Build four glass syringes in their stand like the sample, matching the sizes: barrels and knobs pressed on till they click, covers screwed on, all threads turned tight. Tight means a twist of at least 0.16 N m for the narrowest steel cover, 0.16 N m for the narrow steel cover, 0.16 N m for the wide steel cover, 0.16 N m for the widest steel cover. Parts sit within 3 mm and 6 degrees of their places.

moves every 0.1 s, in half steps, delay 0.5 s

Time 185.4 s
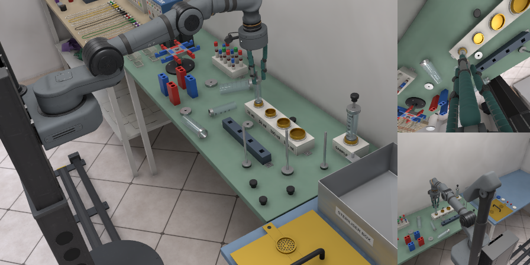C537 R524723622503600502541500409032e469646594

R499508502504614501500
R499508504503612503500e500516500
R499508504504612501500e506518496
R499508502504612501500e502510494
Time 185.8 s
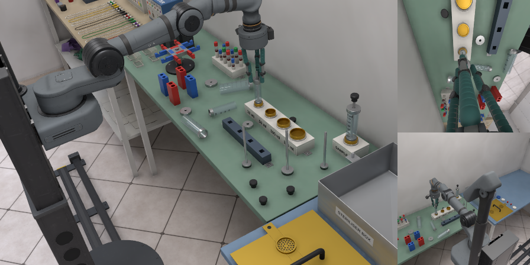C537 R524723621503600501460502408032e469647594

R499508502504612501500
R501508503504614501500
R500508504504614501500
R501508503504612501500e500510494
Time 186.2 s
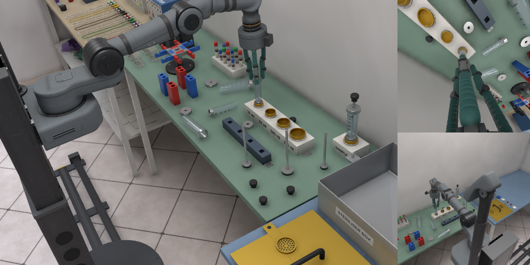C537 R523723621503600500406503467032e469647594

R501508503504612501500e500516494
R501508503504606501500e500514494
R501508503502566501500e501510498
R499508502502526501500e502508494
